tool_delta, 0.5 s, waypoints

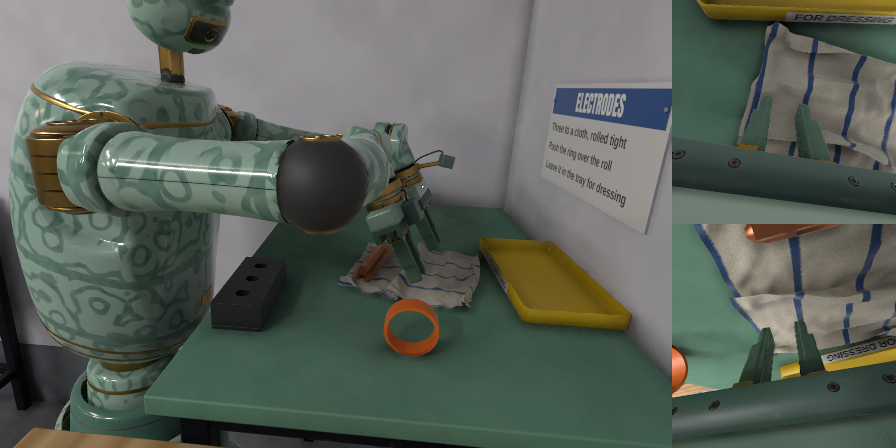R 138 285 664, 44 89 -15, 33 0 94, 24. L 198 285 817, 45 88 -15, -33 0 -94, 26. Base. Camera 1184, 1 30 95, 100 -3 0

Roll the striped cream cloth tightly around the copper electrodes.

R461497493499500500503 L539498493500499500499 B500500500
